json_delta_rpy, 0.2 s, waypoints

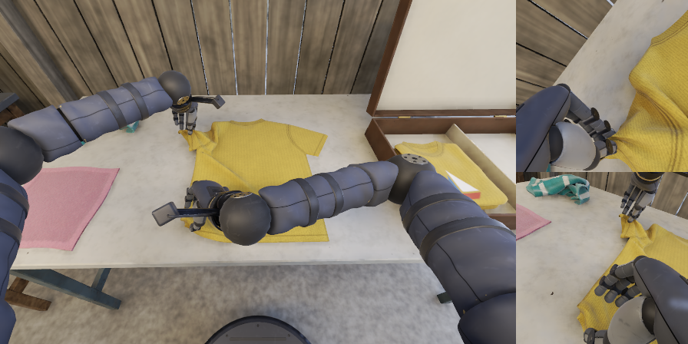R 375 147 64, -2 47 -88, 97 23 11, 40, tips 13 19 125, 22 74 125, 4 74 126, -13 76 122, -28 77 109. L 701 221 53, -1 22 -98, -100 -2 0, 0, tips 17 -37 125, 22 -51 126, 6 -50 126, -12 -47 122, -27 -49 109. Base. Head 0 49. Camera 128 0 489, 66 0 -75, 0 -100 0

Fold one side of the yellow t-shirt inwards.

{"right": {"position": {"x": 0.0, "y": -0.9, "z": 2.5}, "rotation": {"roll": -3.7, "pitch": -2.8, "yaw": 6.6}, "thumb": {"thumb_x": 0.3, "thumb_y": -1.0, "thumb_z": 0.1}, "index": {"index_x": -0.6, "index_y": 0.8, "index_z": 0.6}, "middle": {"middle_x": 0.0, "middle_y": -0.4, "middle_z": 0.1}, "ring": {"ring_x": 0.0, "ring_y": 0.2, "ring_z": -0.1}, "little": {"little_x": 0.1, "little_y": 0.1, "little_z": -0.1}}, "left": {"position": {"x": 0.1, "y": 2.7, "z": -2.2}, "rotation": {"roll": -1.0, "pitch": 0.0, "yaw": 0.0}, "thumb": {"thumb_x": 4.4, "thumb_y": -44.2, "thumb_z": -25.7}, "index": {"index_x": -4.1, "index_y": 26.1, "index_z": -13.4}, "middle": {"middle_x": -0.4, "middle_y": 13.7, "middle_z": -7.3}, "ring": {"ring_x": 0.0, "ring_y": -0.3, "ring_z": 0.0}, "little": {"little_x": 0.0, "little_y": -0.4, "little_z": 0.5}}}
